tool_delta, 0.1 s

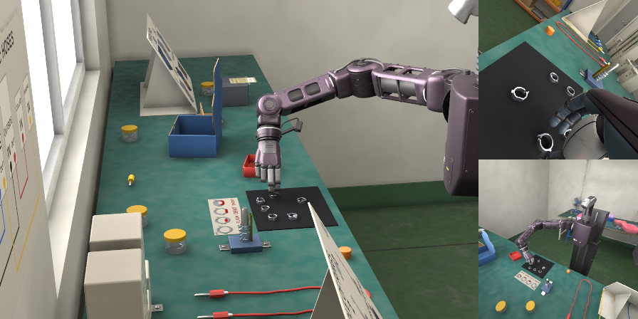R 73 788 1802, 0 100 0, -4 0 -100, 31, tips 13 18 105, 20 61 106, 5 61 106, -8 34 55, -18 33 50. Base. Camera 819, -1 37 93, 100 2 0

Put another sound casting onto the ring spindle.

R499502516500500502499t500500500i500500500m500500500r500500499l500500500
